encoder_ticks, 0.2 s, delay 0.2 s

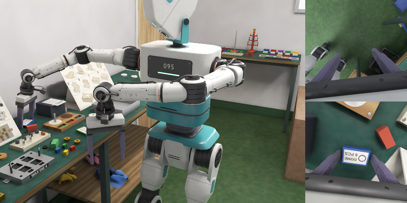R joints 111 95 -129 63 -89 65 -141, 288 -766 18, 6 -16 -99, 94 35 0, 94. L joints 91 -5 -95 66 93 -86 -64, 474 -81 100, -1 0 -100, 72 -70 -1, 100. Torso joints 372. Base. Camera 1272 559 696, -82 -46 -34, -49 87 1
3307,3132,576,2761,1033,2783,442,94,3078,1991,973,2795,3103,1066,1324,100,372,0,0,2048

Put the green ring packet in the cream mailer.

3313,3141,603,2770,1011,2810,444,77,3078,1992,973,2796,3103,1066,1325,100,372,0,0,2048
